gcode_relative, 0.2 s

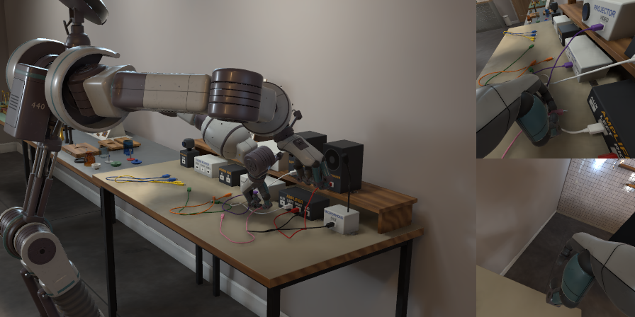R 579 -513 1037, 25 0 -97, -1 -100 0, 20, tips 24 30 133, 25 86 135, 9 54 93. L 714 -102 819, 36 -16 -92, 13 -97 22, 0, tips 24 -45 133, 27 -72 136, 9 -56 79. Base. Camera -589 -1731 1571, 57 78 -26, 81 -59 0

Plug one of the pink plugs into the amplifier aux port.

T1 G91 G1 X0.0 Y0.0 Z0.0 A0.0 B0.0 C0.0 S20.1
T2 G91 G1 X7.8 Y-1.0 Z-0.1 A-0.1 B0.3 C0.2 S0.0
